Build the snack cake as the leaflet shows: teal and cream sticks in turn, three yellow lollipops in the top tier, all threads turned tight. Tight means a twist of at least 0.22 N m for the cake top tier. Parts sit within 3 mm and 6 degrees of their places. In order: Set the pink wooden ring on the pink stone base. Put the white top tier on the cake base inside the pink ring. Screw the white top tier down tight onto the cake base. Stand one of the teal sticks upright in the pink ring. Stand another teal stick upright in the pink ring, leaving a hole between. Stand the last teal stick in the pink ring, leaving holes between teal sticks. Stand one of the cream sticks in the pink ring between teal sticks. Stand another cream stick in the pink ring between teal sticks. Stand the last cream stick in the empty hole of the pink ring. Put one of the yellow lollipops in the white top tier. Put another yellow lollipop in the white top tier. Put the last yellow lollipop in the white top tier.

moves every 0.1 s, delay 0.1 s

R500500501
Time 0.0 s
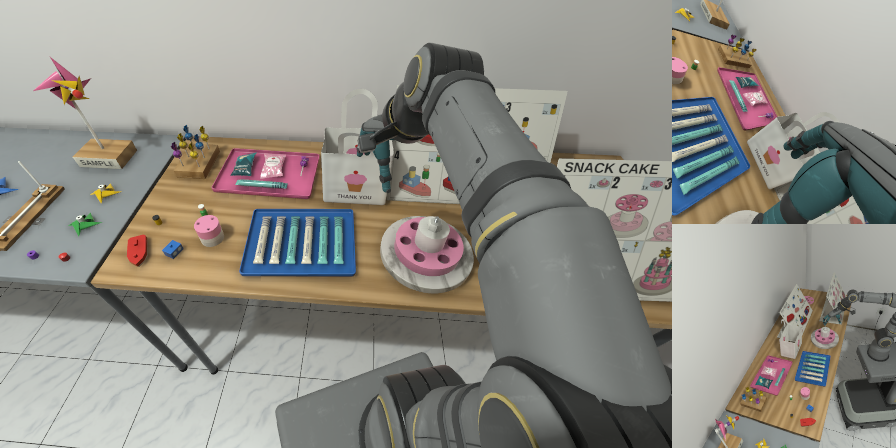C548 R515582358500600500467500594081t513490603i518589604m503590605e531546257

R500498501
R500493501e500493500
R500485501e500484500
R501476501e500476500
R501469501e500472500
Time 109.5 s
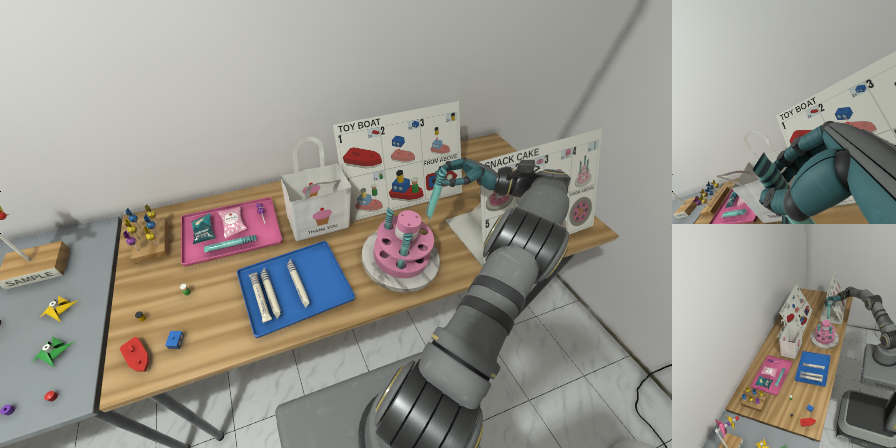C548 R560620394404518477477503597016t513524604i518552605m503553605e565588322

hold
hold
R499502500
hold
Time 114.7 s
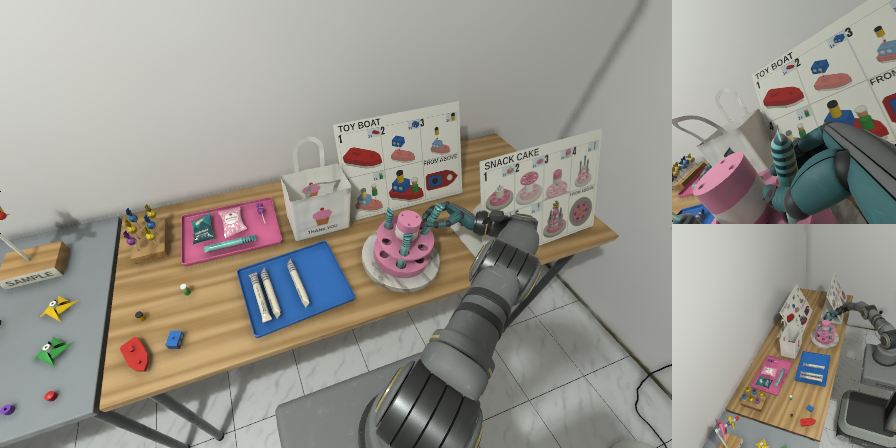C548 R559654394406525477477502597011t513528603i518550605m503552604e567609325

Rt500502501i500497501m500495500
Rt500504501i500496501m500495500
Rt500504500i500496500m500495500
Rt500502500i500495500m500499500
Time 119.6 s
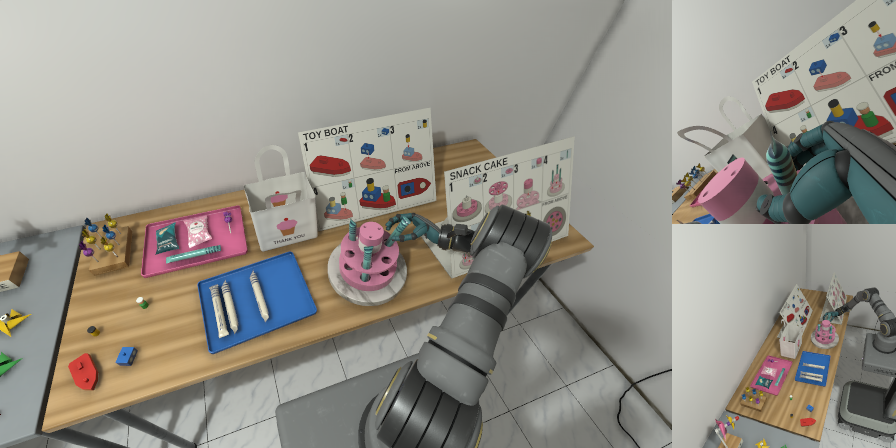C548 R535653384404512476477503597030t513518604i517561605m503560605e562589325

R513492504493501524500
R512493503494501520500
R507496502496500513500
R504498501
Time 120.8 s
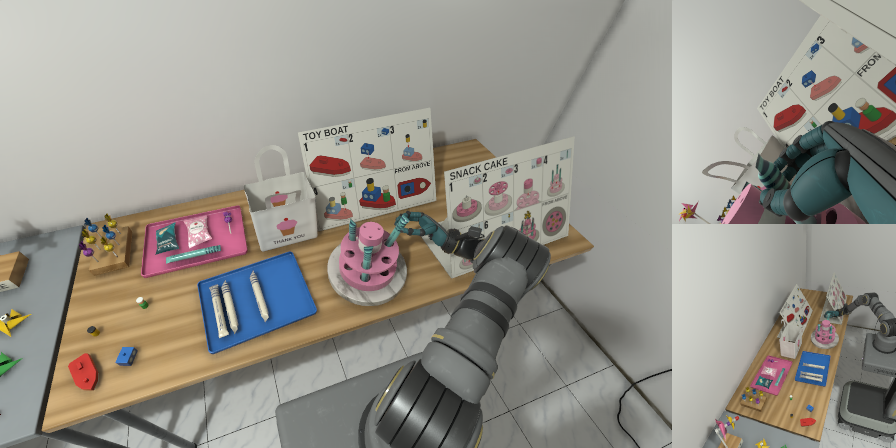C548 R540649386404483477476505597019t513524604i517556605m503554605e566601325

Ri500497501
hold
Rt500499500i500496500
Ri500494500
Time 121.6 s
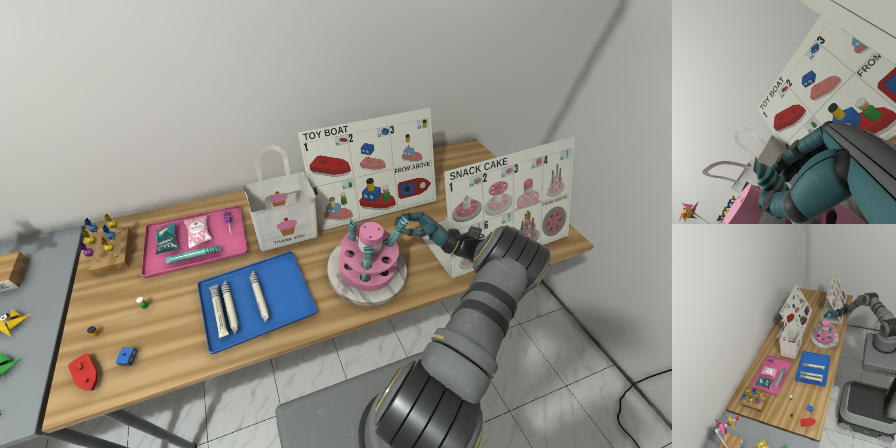C548 R540649386404483477476505597018t513522604i517550606m503555605e566601325

Rt501506499i500497499
Rt500504499
Ri500495498
hold
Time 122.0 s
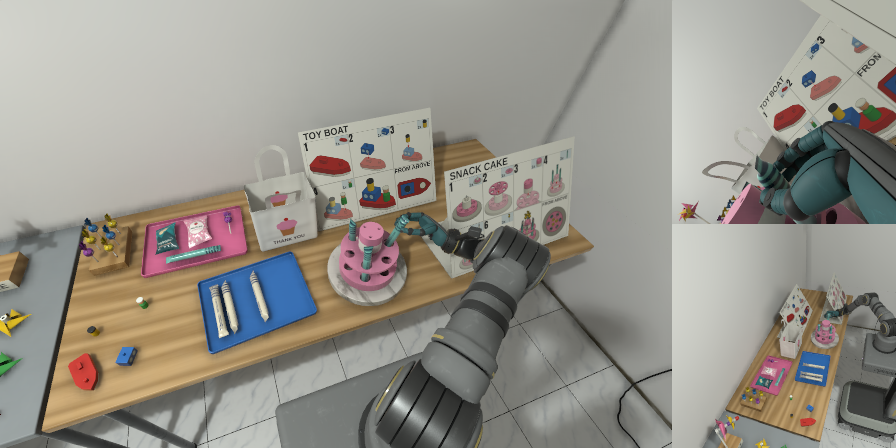C548 R540649386404483477476505597016t513524604i518552606m503554605e566601325

hold
R498497500500500497500
R497494499501500494500
R494492499502500489500
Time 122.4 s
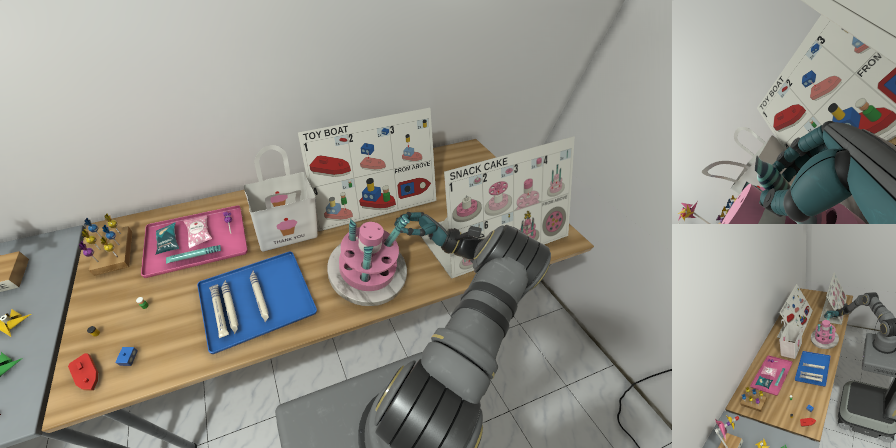C548 R540649386404484477476505597016t512523604i518551605m503554605e566600325

R492492498503500486500
R490492498503500483500
R489493497503500482500
R489492497503500482500
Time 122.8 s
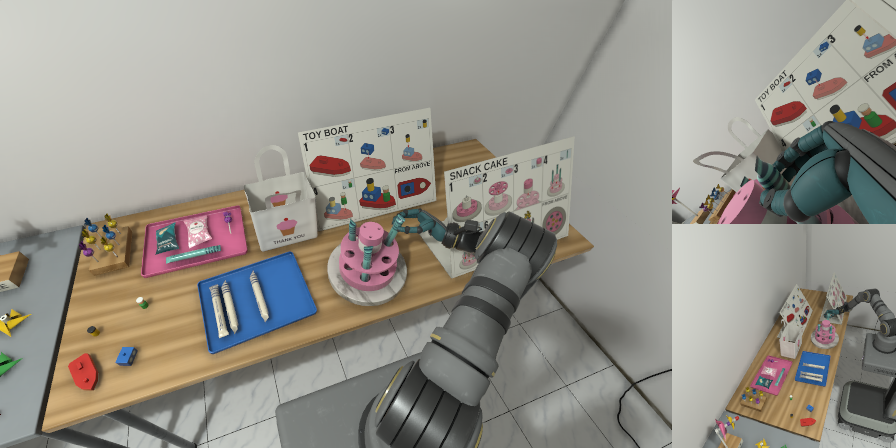C548 R537647385403500477477506597016t512523604i518551605m503554605e564592324

R489493497503500483500
R492495498503500487500
hold
hold
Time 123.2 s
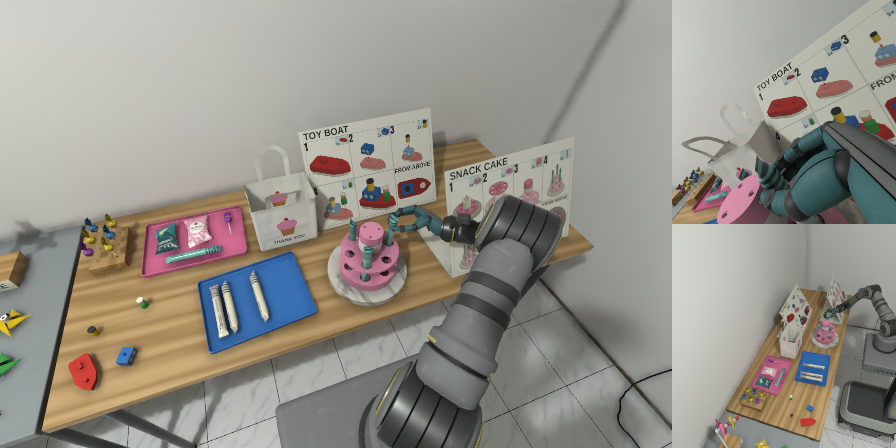C548 R534646384404517478479506597016t512523604i518551605m503554605e560582323

Rt502505499i500497499
hold
hold
R501502500
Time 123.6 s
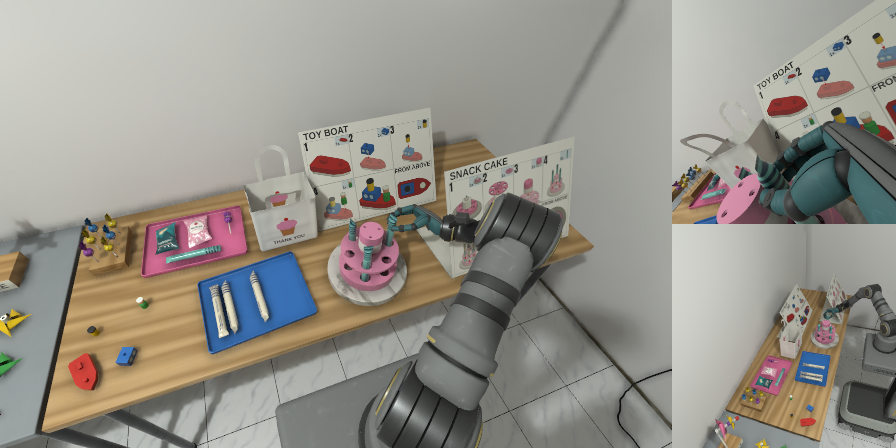C548 R534646384404519478479506597016t513523604i518551605m503554605e560581322

R501505499
R501508499
R500509499
R500507500
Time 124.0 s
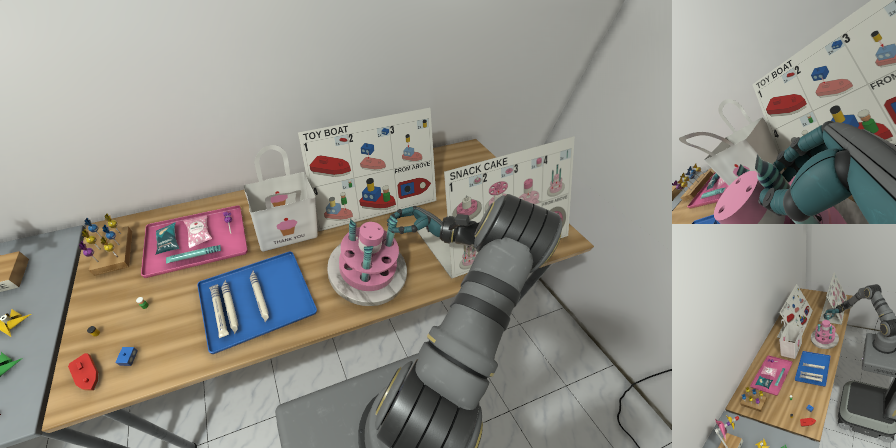C548 R534647384404519478478506597016t513524604i518551605m503554605e560582323

hold
hold
hold
hold
R500503500500503500500
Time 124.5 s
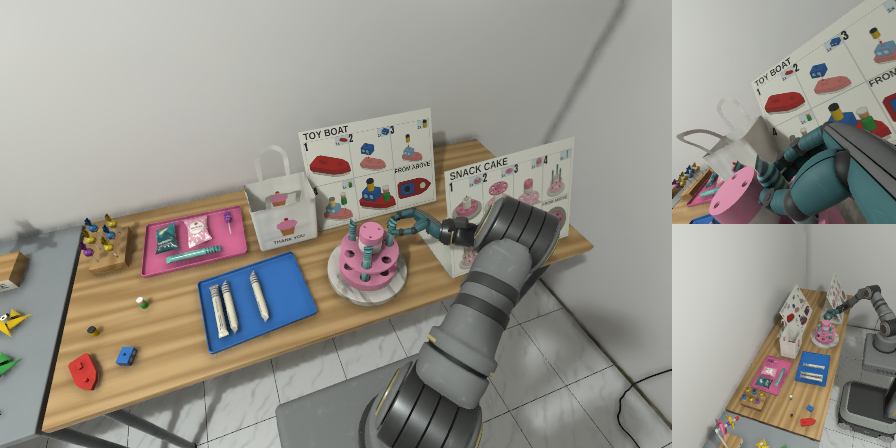C548 R535649384404519478479506597016t513524604i518551605m503554605e560583323

R500507499499507500500
R500508498500513500500
R500508497500518500500
R500507497500521500500
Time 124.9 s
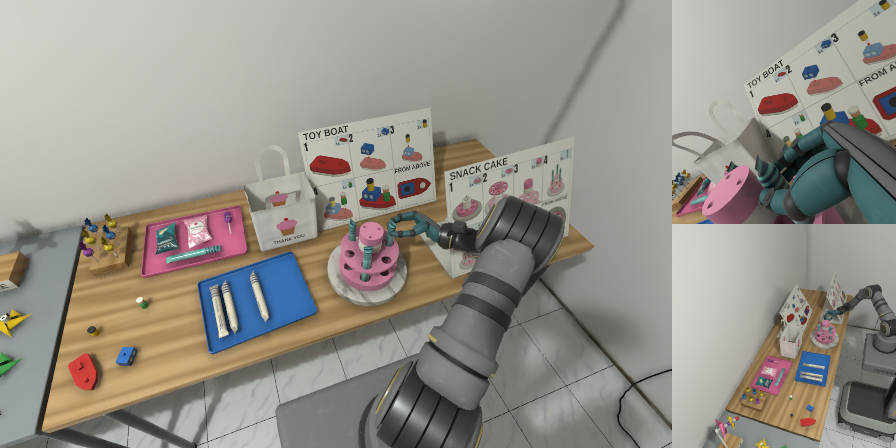C548 R534651384403519486487506599016t513524604i518551605m503554605e561582322

R500506497500522500500
R500508497500520500500
R500509498500516500500
R500507499499510500500
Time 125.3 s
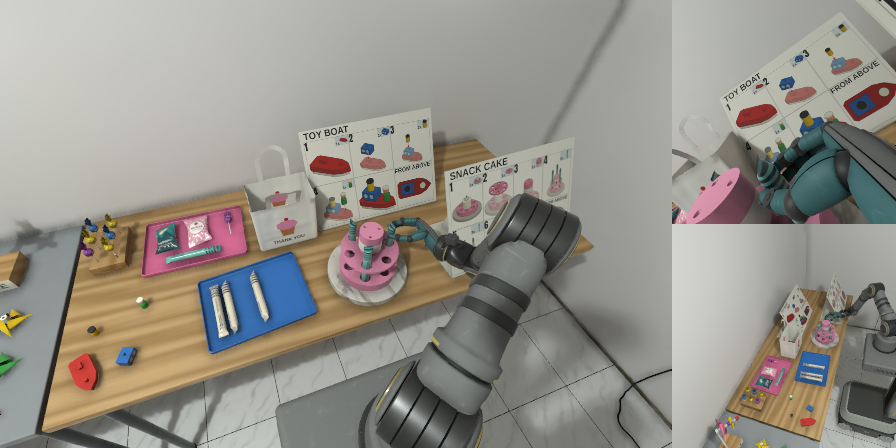C548 R535653384402518509510506599016t513524604i518551605m503554605e562578319

hold
hold
hold
hold
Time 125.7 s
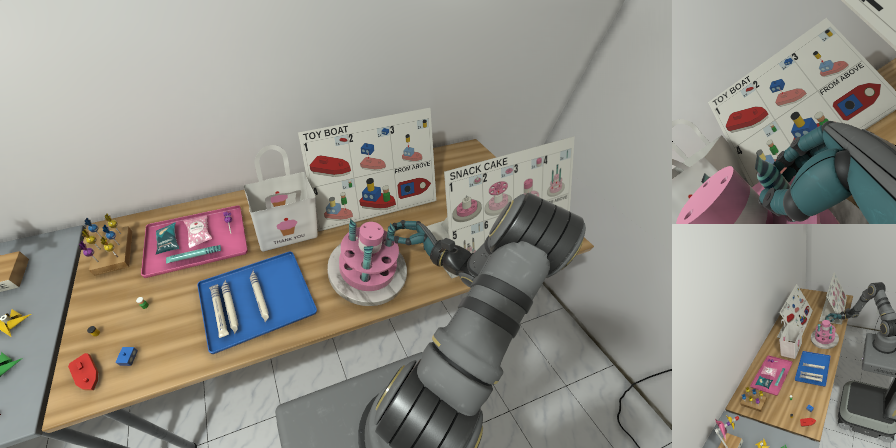C548 R535654384403519515517507598017t513523605i518552606m503554605e562577318

Rt500502500i500498500
Rt499500500i500499500
Rt500499500i500501500m500501500
Rt500498500i500502500m500502500
Rt500498500i500503500m500503500
Rt500497500i500503500m500504500
Rt500497500i500506500m500505500
hold
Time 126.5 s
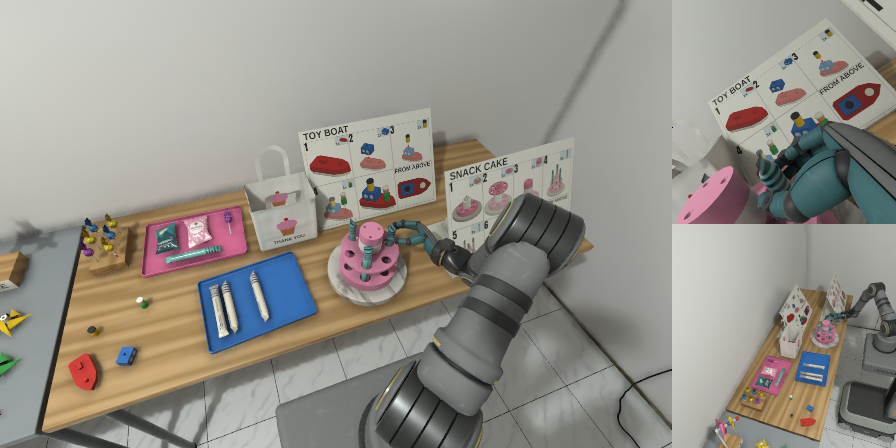C548 R535654384403519515516507598023t513520605i518555605m503557605e562577318

hold
hold
R503493499i499501500
R509482498
R513467498502498497500t500503500i500498500
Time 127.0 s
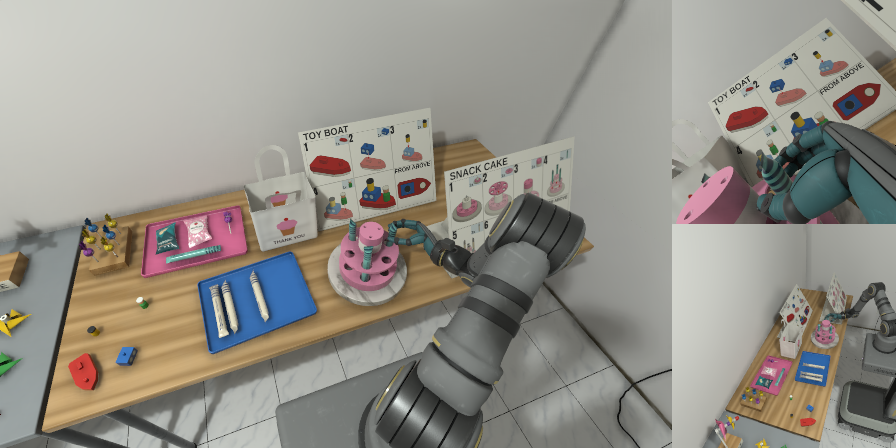C548 R535654384403519515516507598029t513519605i518560606m503560605e562577318

R511454498505495492500t500506499i500496499m501499500
R496451497508489486500t500502500i500498500m500498500
R474458495509482482500t500502500i500498500m500499500
R452470492509476480500t500503500i500498500m500499500
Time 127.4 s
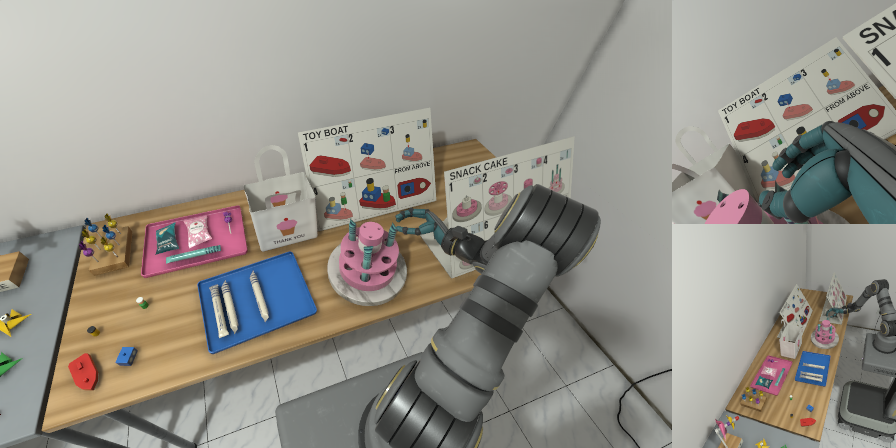C548 R538642383404525512512502599023t513522604i518557605m503560605e559568313

R439483491508472481500t500499500i500501500m500498500
R432491490507469481500i500501500
R430496490508467481500m500499500
R428497489510466482500t500499500
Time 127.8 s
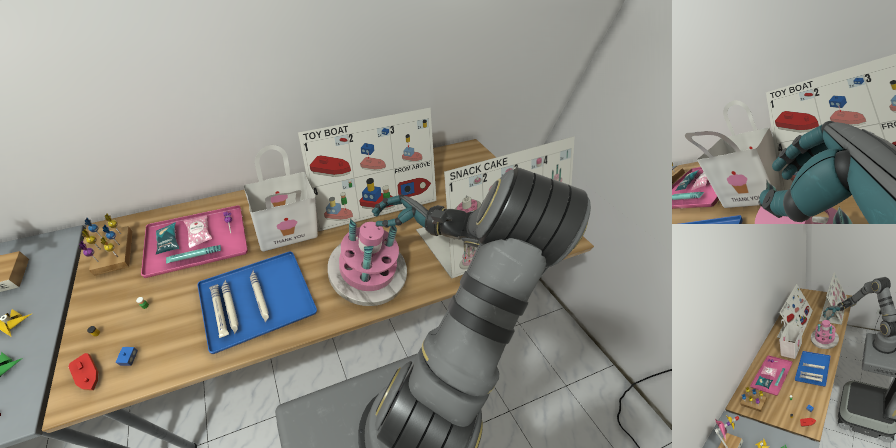C548 R521635379411545488484493598023t513522604i518557605m503558605e550560311

R428498488512466482500
R427498488513466483500
R428497488515466483500
R427497488516465484500
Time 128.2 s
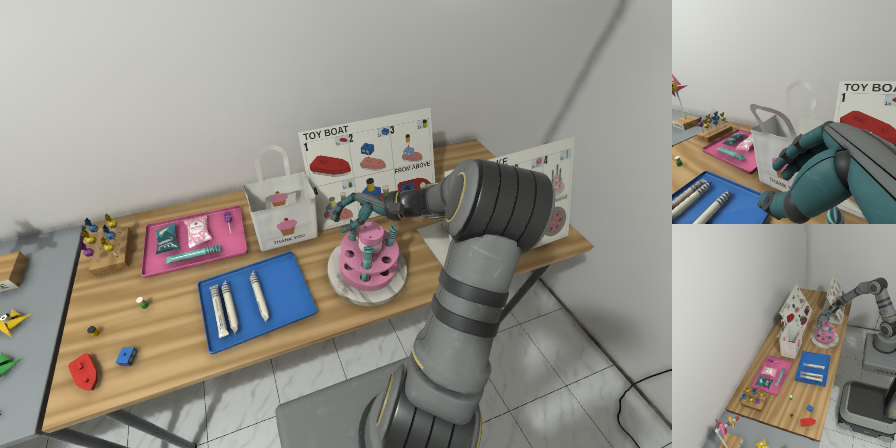C548 R499635375432564465447489584023t513521604i518557605m503557605e540558313

R428497487518465485500
R427498486519466486500
R428498485520467488500
R428501485520467489500
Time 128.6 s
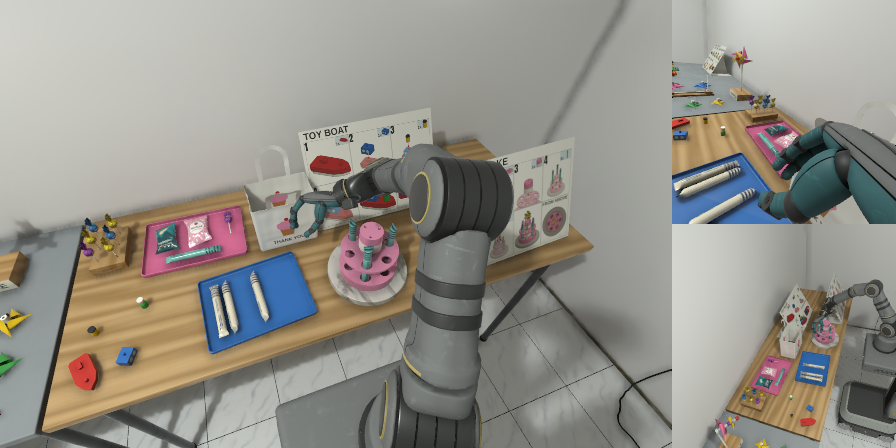C548 R477635370460581457417488555023t513521604i518557605m503557605e531558315

R428505485520468490500
R430512485520469491500
R432520485519470491500
R437529485518472492500
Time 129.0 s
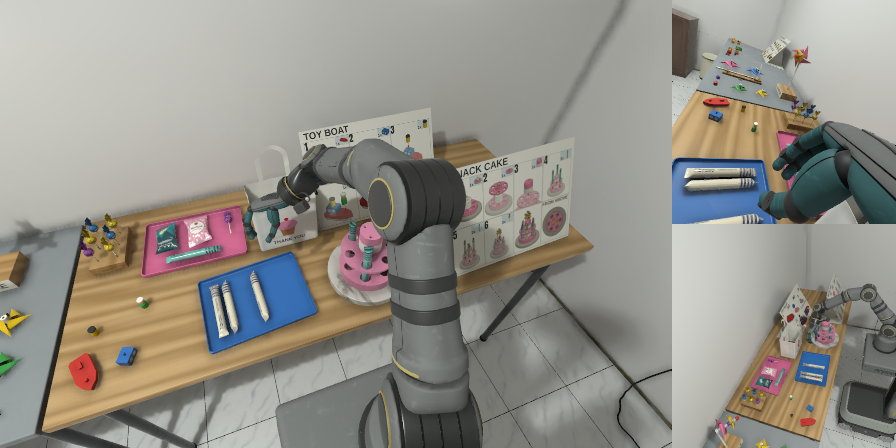C548 R455637366485593466402491519023t513521604i518557605m503557605e520561318

R442538487517474492500
R448545488516475492500
R453551489516477492500
R457555489515478492500
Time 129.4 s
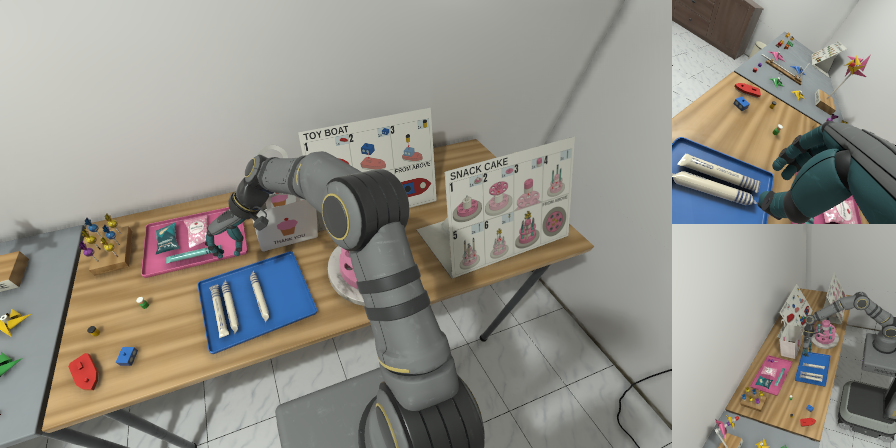C548 R436648362502598483401499487024t513521604i518557605m503557605e506570322

R459557489516479493500
R467557491513482495500
R478556494510487497500
R489546497
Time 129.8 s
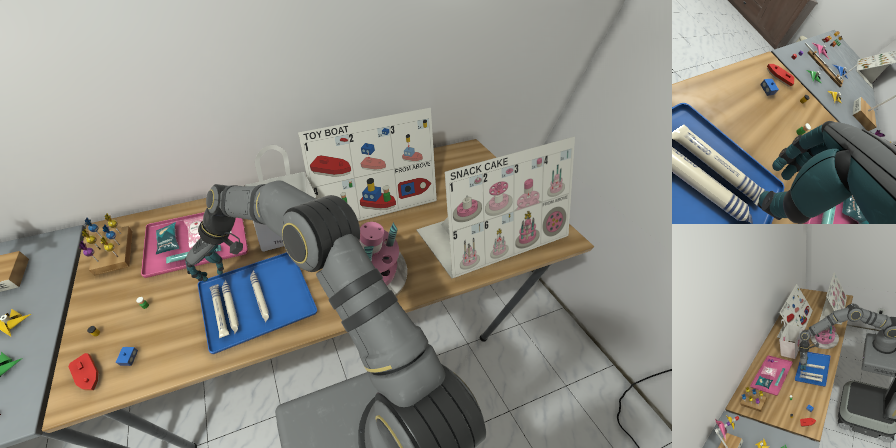C548 R423666359512599500407511465024t513521604i518557605m503557605e493584323

R496529499
hold
hold
hold
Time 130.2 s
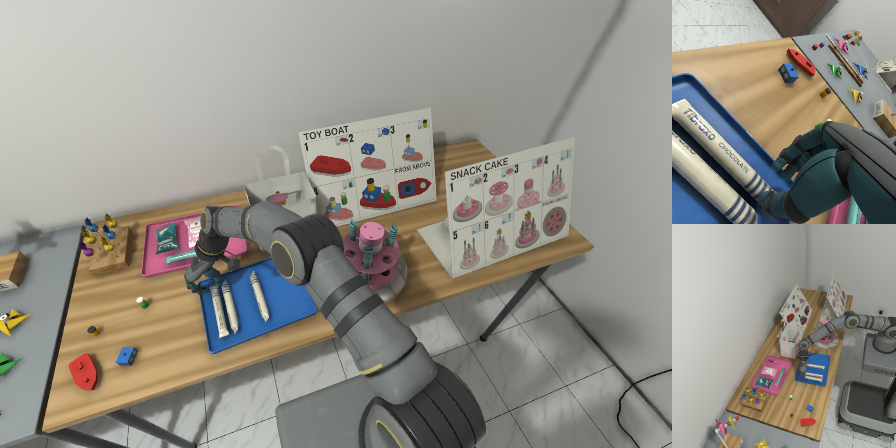C548 R420678358513599506409514460024t513521604i518557605m503557605e489592323

R501500500
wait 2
R502499500
hold
R502499500
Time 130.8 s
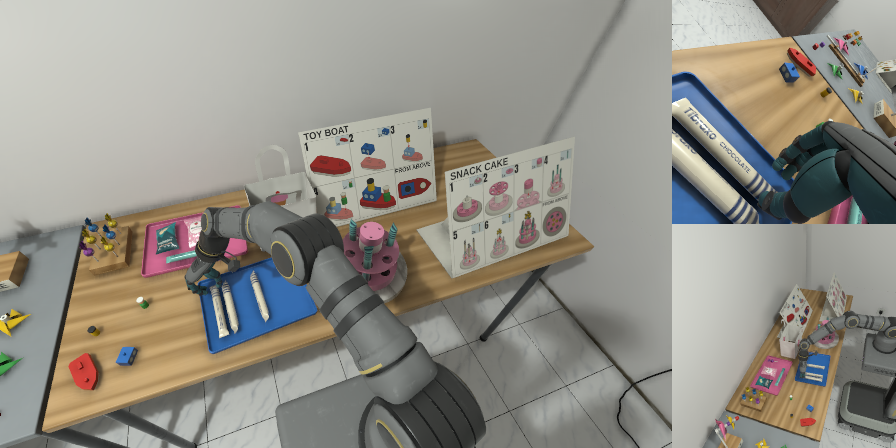C548 R420678358513599506409514460024t513521604i518557605m503557605e489592324

hold
hold
R502506501
R503512502499501500500
R503516502
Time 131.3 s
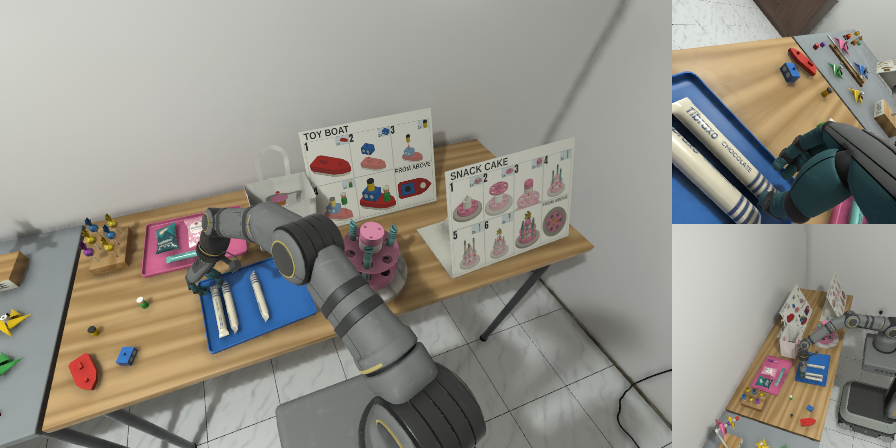C548 R420679358513599506409514460024t513521604i518557605m503557605e489592324

R502515501
R501514500
R500512500
R500509500
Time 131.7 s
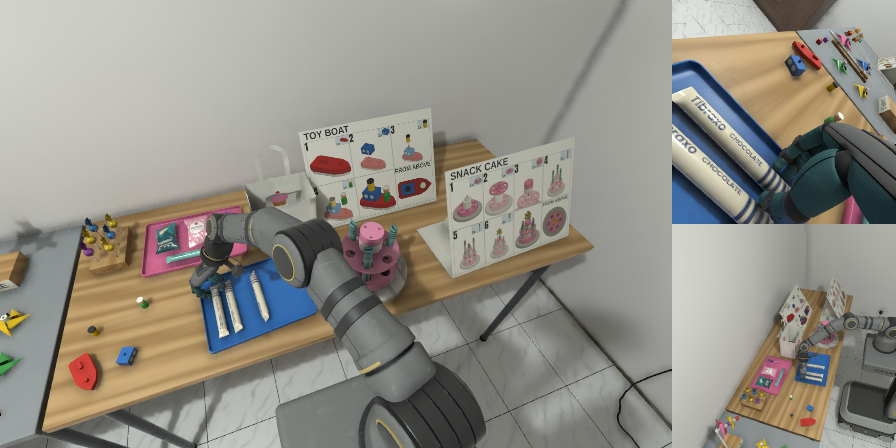C548 R421684359513599505409514461023t513521604i518557605m503557605e489595325

hold
R501501500
Rt500502500i500497500m500497500
Rt500505500i500495500m500495500
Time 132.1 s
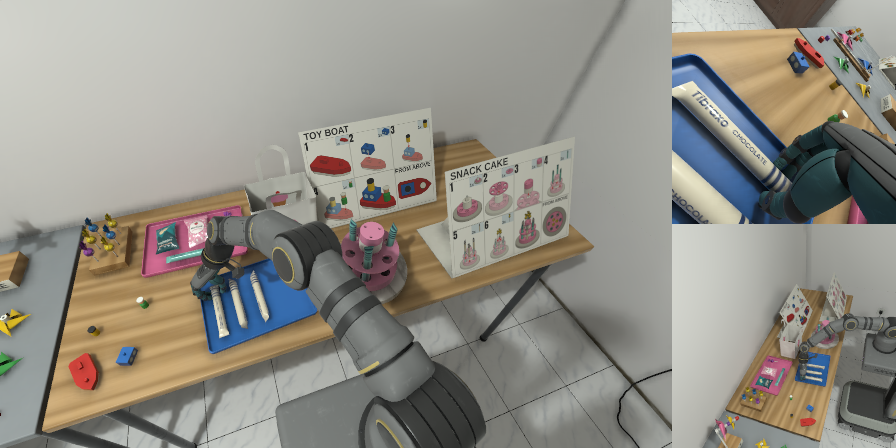C548 R420686359513599505409514461023t513521604i518557605m503557605e488597325

Rm500495500
Rt500504500i500495500m500495500
Rt500501500i500499500m500499500
Rt500504499i500498499
Rm500500499
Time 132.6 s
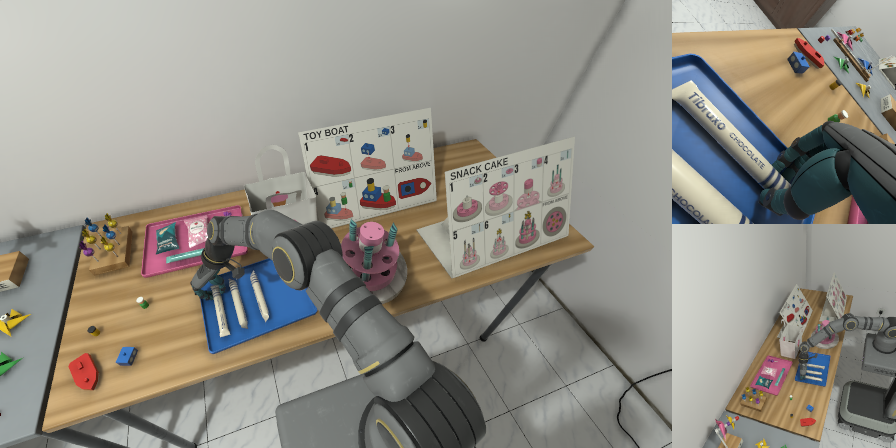C548 R421686359513599505409514461017t513523605i518553606m503553606e488597325

Rt500506499i500496499m500497499
hold
hold
hold
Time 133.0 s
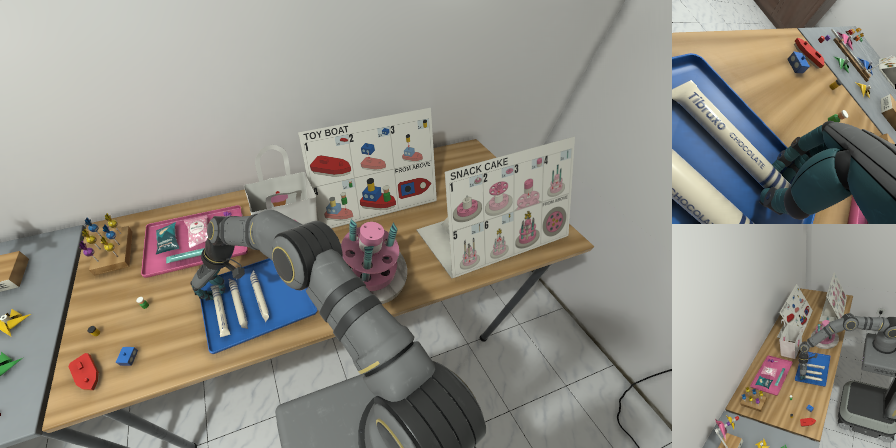C548 R421686359513599505409514461016t513524605i518553605m503553605e488597325

hold
R501485500e499488496
R502471501
R508458502501502495500
R518454503503505489500
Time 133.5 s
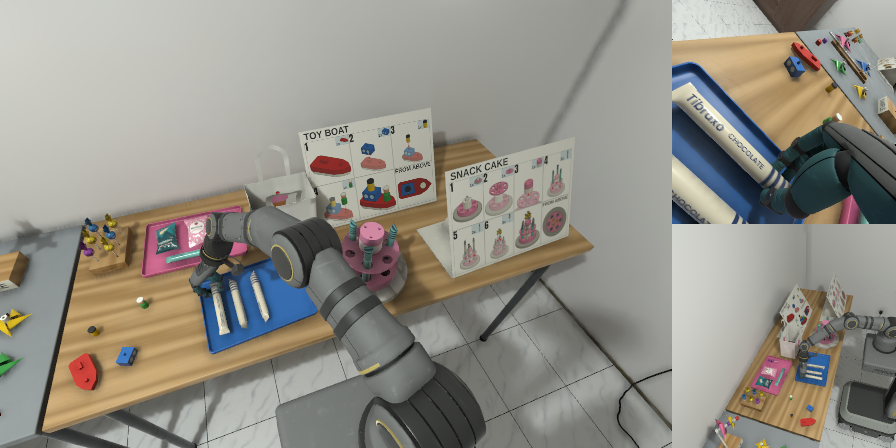C548 R421681359513599505409514461016t513524605i518552605m503553605e488594324

R531453506505508481500
R542454508508512474500
R548454509511516470500
R551454509514519469500
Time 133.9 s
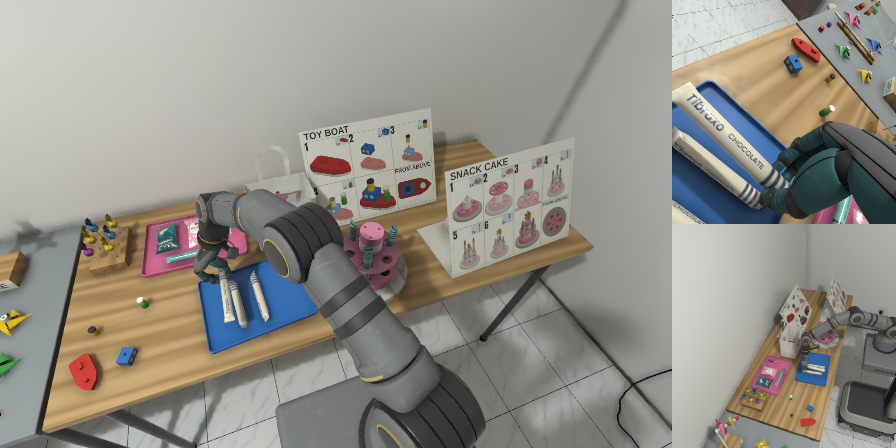C548 R431667361534594509411535470016t513524605i518552605m503553605e488582319

R552455510517521469500
R553456510520522470500
R552457510523523472500
R551458510525524474500
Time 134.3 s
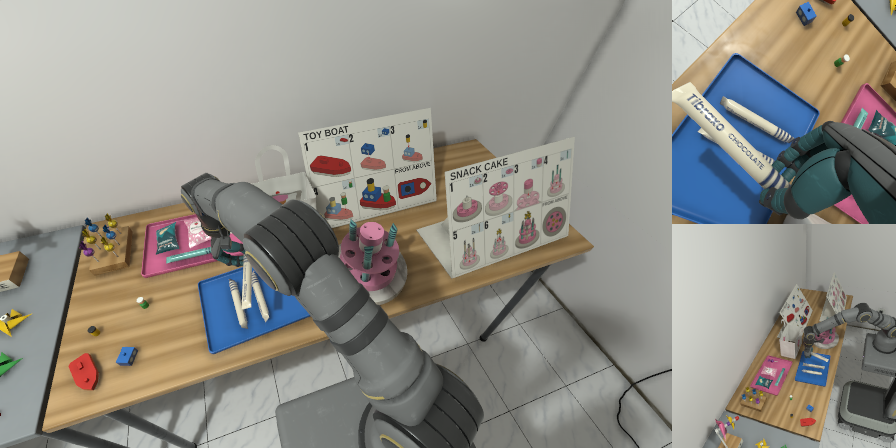C548 R448652364564575513424565499016t513524605i518552605m503553605e487571308

R549460510528523476500
R548461510530523477500
R547462510532521479500
R547462510534520481500
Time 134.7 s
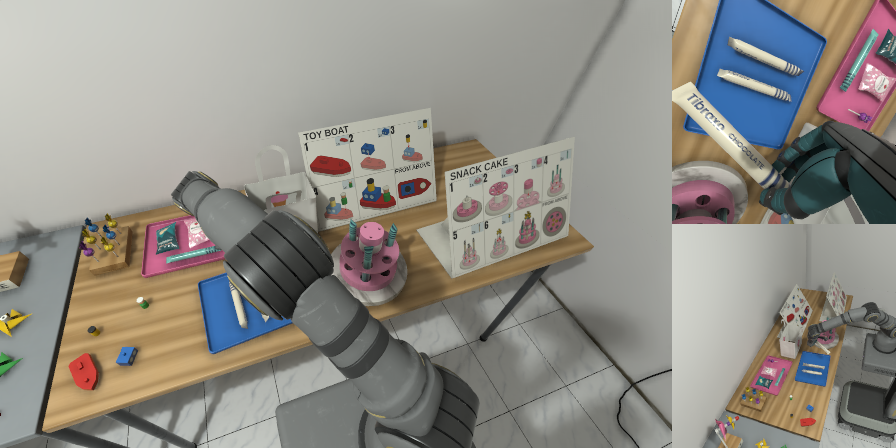C548 R465639367585552513447576537016t513524605i518552605m503553605e485565298

R547462510535518482500
R547462510537517484500e492498471
R547462510538515485500
R547463510540513486500
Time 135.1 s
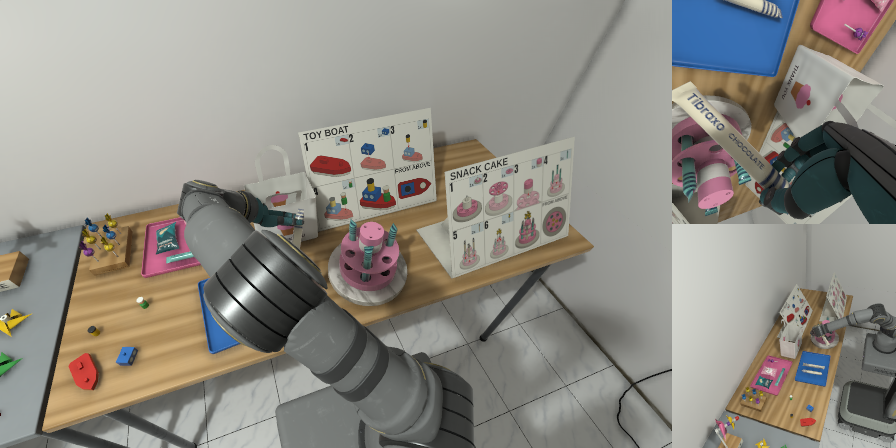C548 R480626370595530510472562573016t513524605i518552605m503553605e484562290

R548463510540511487500
R549466510541508488500
R552476511540506488500
R553491511536504487500
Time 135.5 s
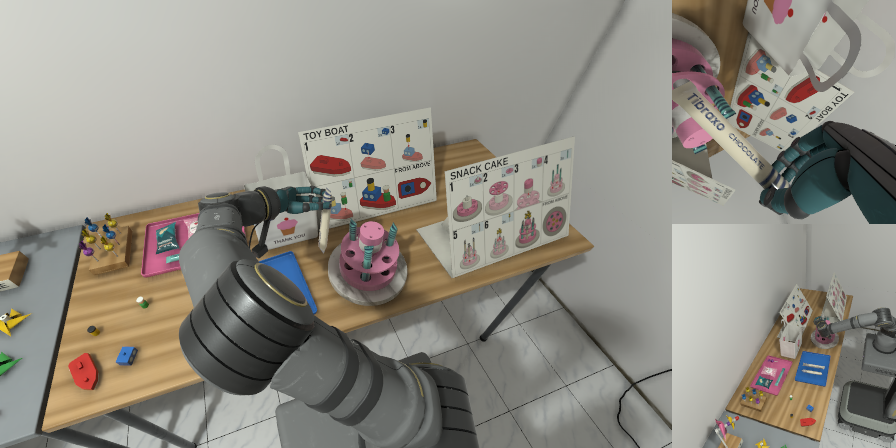C548 R495614373599513507489527596016t513524605i518552605m503553605e481563282

R540514509526502490500
R523536506
R509551503506500497500
R504556501
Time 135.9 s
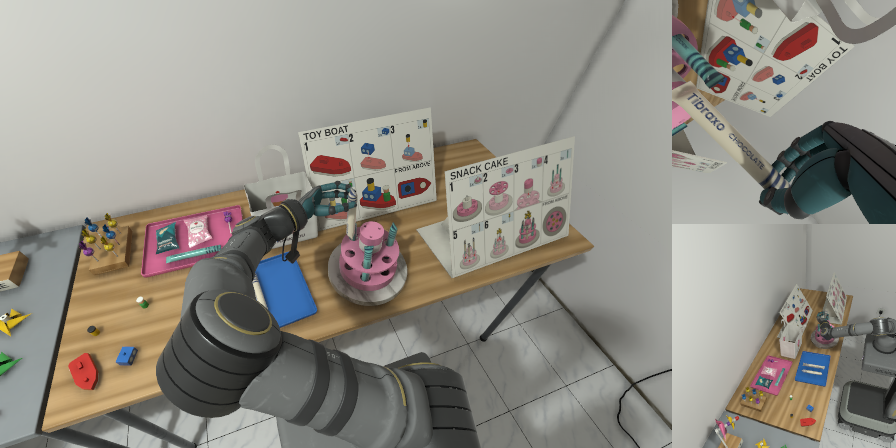C548 R507619375600501507493501600016t513524605i518552605m503553605e473572280

R502542500
R502524500
hold
hold
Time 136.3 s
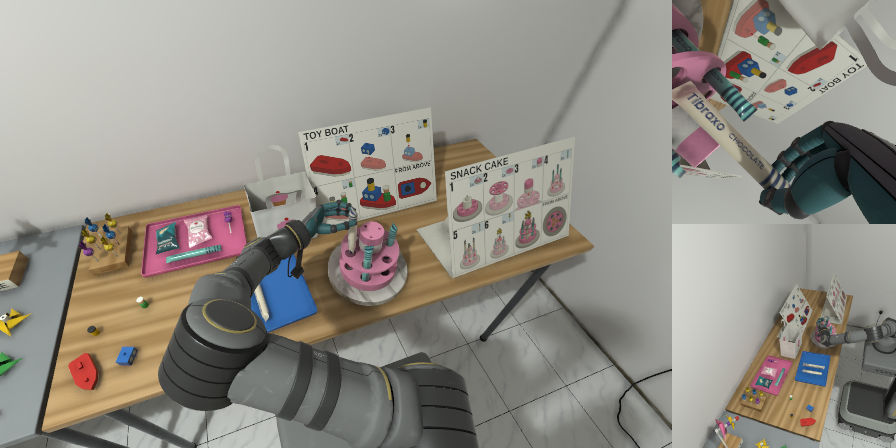C548 R508631375600500506494500600016t513524605i518552605m503553605e468582283

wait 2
R500501501
R500503501
R499506501
R499507501
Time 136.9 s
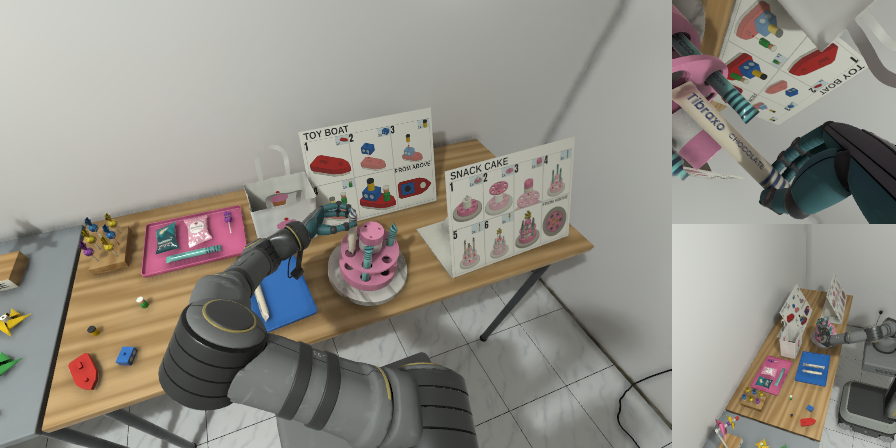C548 R507632375600501507493500600016t513524605i518552605m503553605e468582283

R500507501
R501507501
R501508501
R501508501
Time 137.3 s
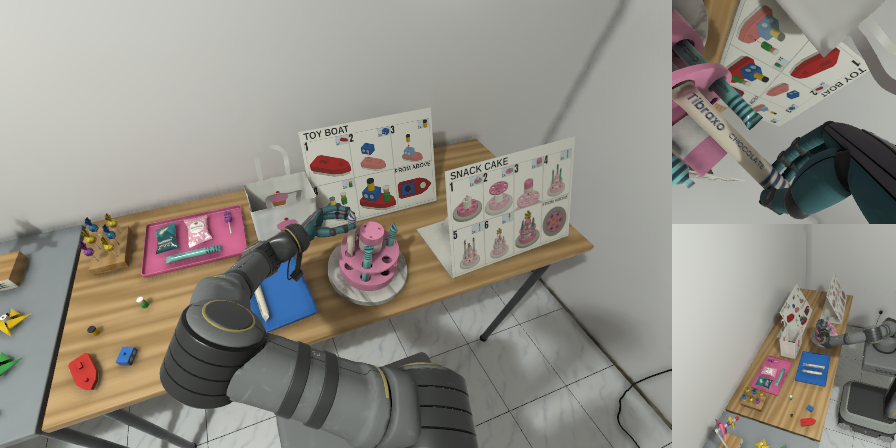C548 R507634375600501507493500600016t513524605i518552605m503553605e467584284

R501508501
R501507501
R501507500
R500507500
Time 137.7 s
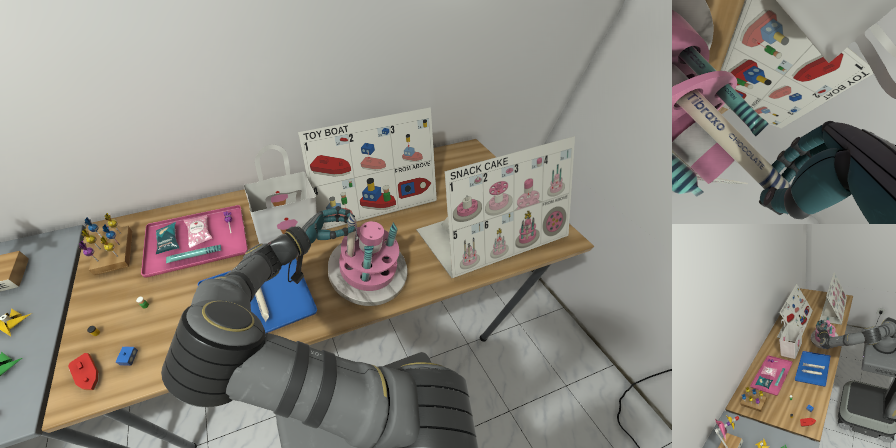C548 R507637376600501507493500600016t513524605i518552605m503553605e467585285

R500508500
R501508501
R501508501
R501508501
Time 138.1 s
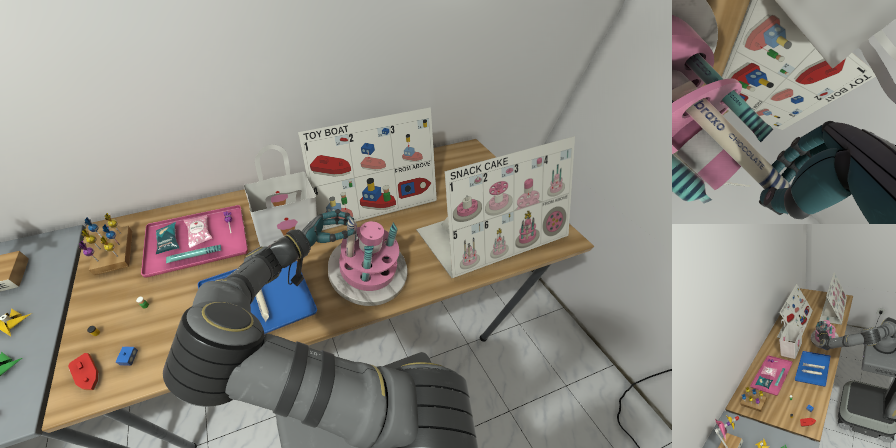C548 R507639376600501507493500600016t513524605i518552605m503553605e466587285

R501507500
R501507500
R501507500
R501507501
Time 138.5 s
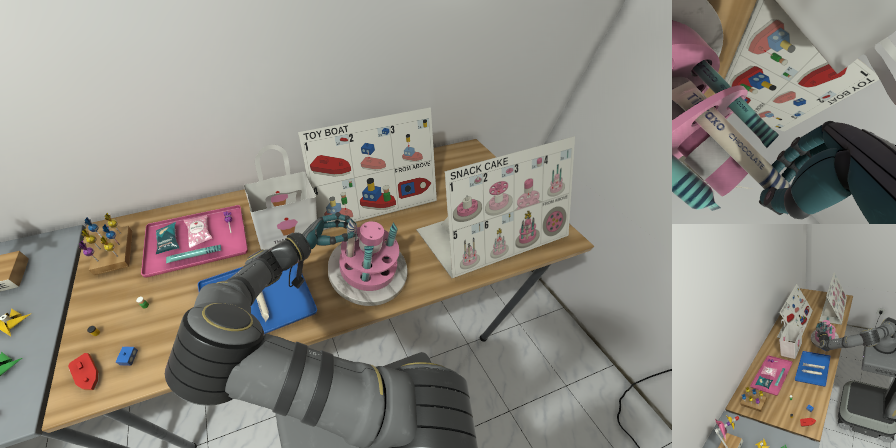C548 R507642375600501507493500600016t513524605i518552605m503553605e466589286

R501508501
R501508501
R501507500
hold
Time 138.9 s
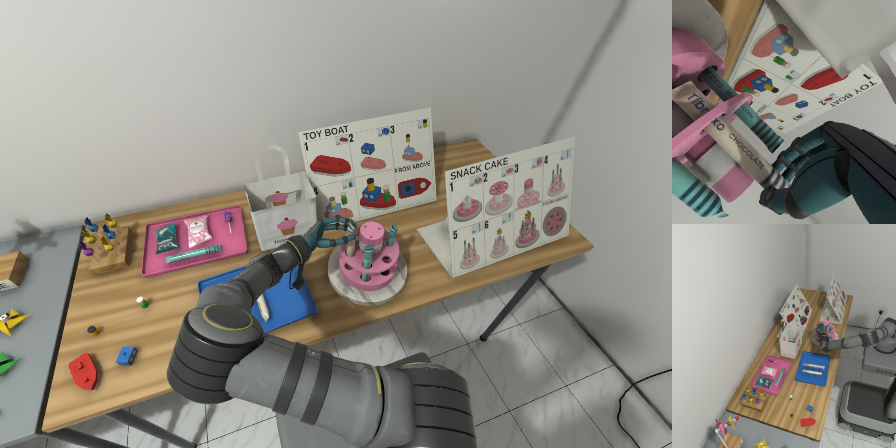C548 R507644376600501507493500600016t513524605i518552605m503553605e465591286

hold
hold
hold
R501503500499500501500
R500507500
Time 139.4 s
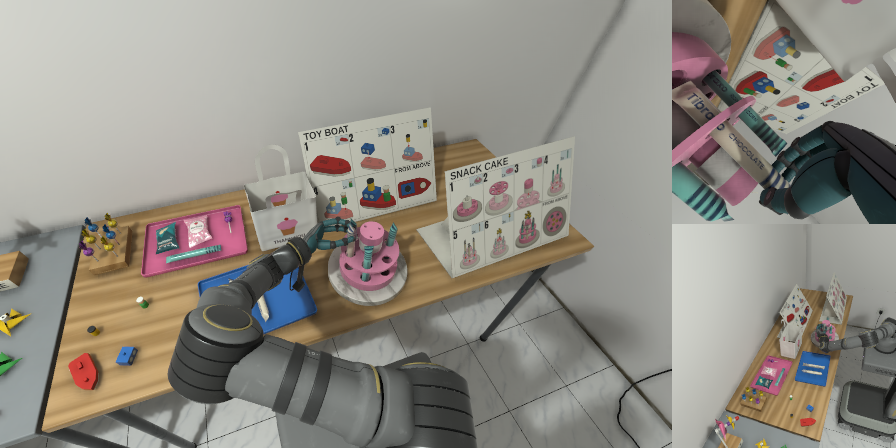C548 R507645375600501507493500600016t513524605i518552605m503553605e465591286

R501510500
R501512500
R501514500
R501515500
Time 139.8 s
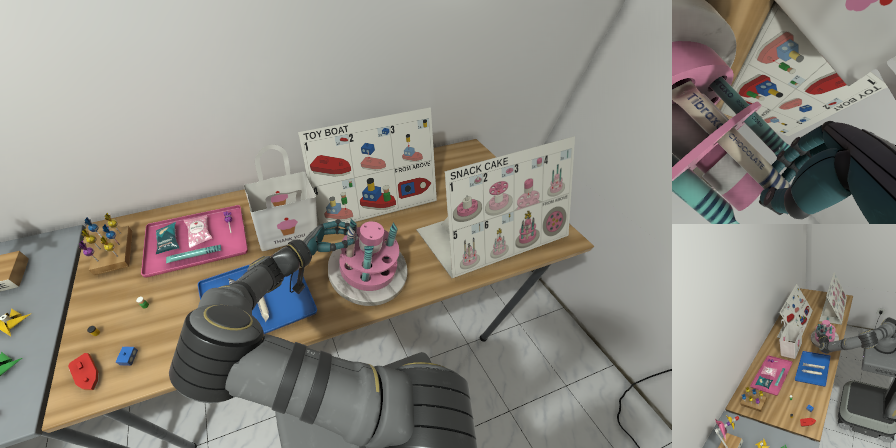C548 R507648375600501507493501600016t513524605i518552605m503553605e465593287

R501517501
R501516501
R501512501
hold
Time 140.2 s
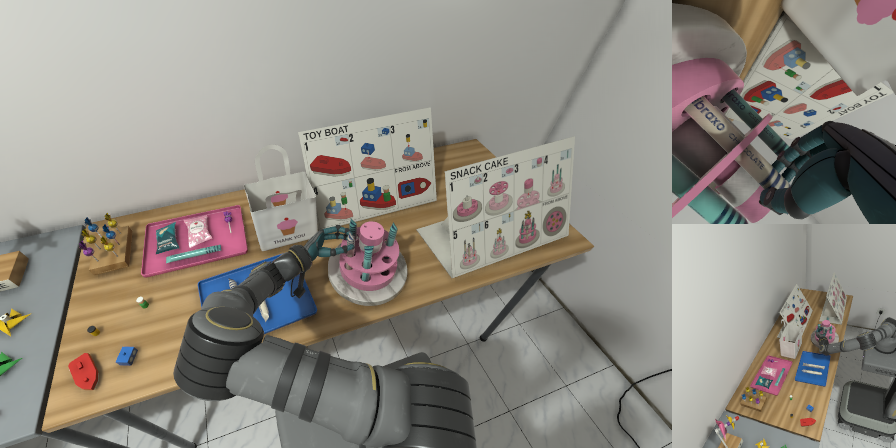C548 R507653375600501506494501600016t513524605i518552605m503553605e465596288

hold
Rt502506498m501498499
hold
hold
Rt501503500i500498500m500499500
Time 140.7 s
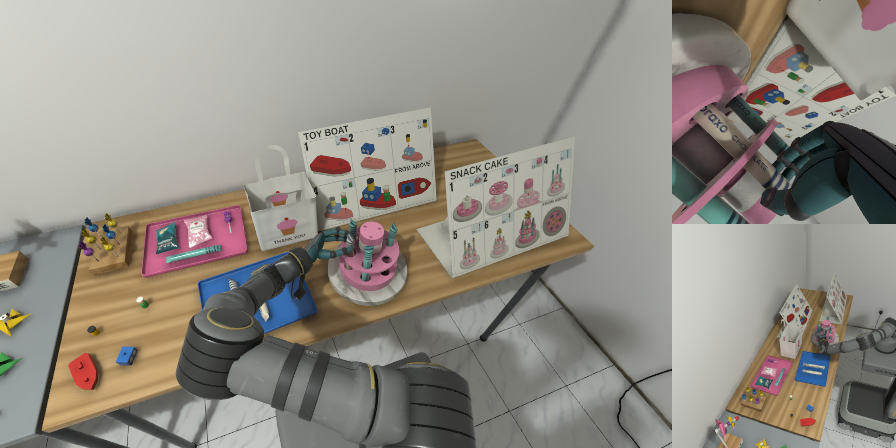C548 R507655375600501507493501600016t512524604i518552605m504553605e464597289

Rt500500501i500501500m499500500
Rt500499500m499501500
Rt500499500i500502500m500502500
Rt500498500i500502500m500503500
Rt500497500i500503500m500503500
